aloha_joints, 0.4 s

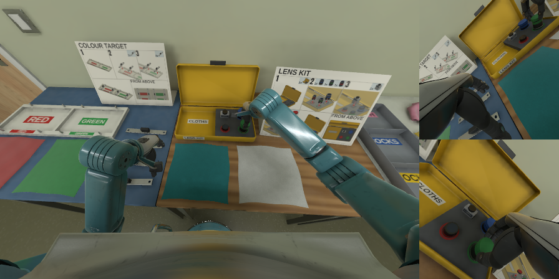R joints 47 24 -44 98 17 -85 48, 565 -158 84, 0 0 -100, 100 -9 0, 35, tips 16 21 124, 22 69 125, 3 72 125. L joints 7 9 -15 144 -1 -109 17, 370 184 112, -4 0 -100, -100 0 4, 96, tips 15 12 123, 21 -106 124, 4 -106 125. Torso joints 312. Base. Head 0 55. Camera 139 0 556, 57 0 -82, 0 -100 0
[0.130, 0.156, -0.264, 2.511, -0.024, -1.896, 0.298, 1.00, 0.015, 0.012, 0.123, 0.021, -0.106, 0.124, 0.004, -0.106, 0.125, 0.815, 0.423, -0.772, 1.710, 0.297, -1.485, 0.840, 0.36, 0.016, 0.021, 0.124, 0.022, 0.069, 0.125, 0.003, 0.072, 0.125, 0.312, 0.000, 0.000, 0.000, -0.001, 0.960]

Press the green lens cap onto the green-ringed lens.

[0.130, 0.156, -0.264, 2.512, -0.024, -1.896, 0.298, 1.00, 0.015, 0.012, 0.123, 0.021, -0.106, 0.124, 0.004, -0.106, 0.125, 0.800, 0.422, -0.776, 1.697, 0.285, -1.460, 0.843, 0.21, 0.017, 0.046, 0.117, 0.021, 0.056, 0.122, 0.004, 0.059, 0.121, 0.312, 0.000, 0.000, 0.000, 0.000, 0.960]
